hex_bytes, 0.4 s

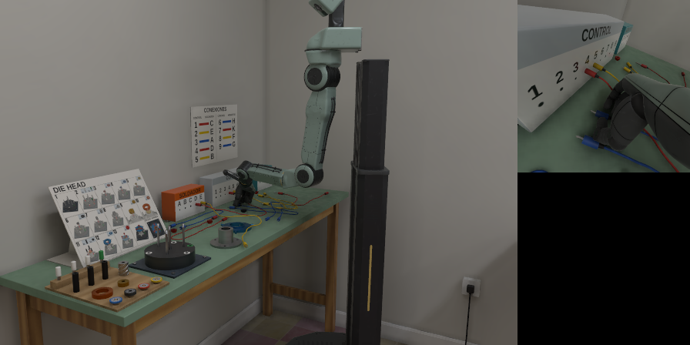R -105 582 2312, -31 94 12, 37 0 93, 11, tips 23 35 129, 23 78 131, 8 53 90, -13 48 80. Base. Camera 586, 0 18 98, 100 0 0

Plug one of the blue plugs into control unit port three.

7E980183E800800800EB28048118088007DF801800800800800800800800800800
